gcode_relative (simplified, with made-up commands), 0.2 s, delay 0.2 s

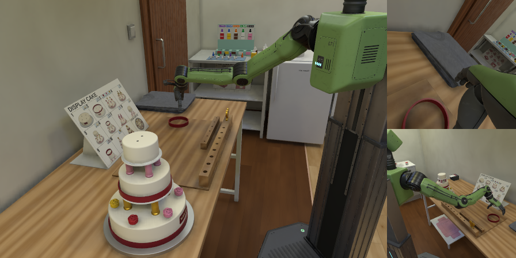R 482 -633 111, 0 0 -100, -16 -99 0, 96, tips 15 -24 116, 21 118 117, 4 118 118, -12 119 115. Base. Camera 823 781 676, -26 -86 -44, -95 30 -3

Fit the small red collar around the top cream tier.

G91 G1 X4.0 Y4.5 Z-27.2 A-0.5 B-0.1 C5.4 S96.0
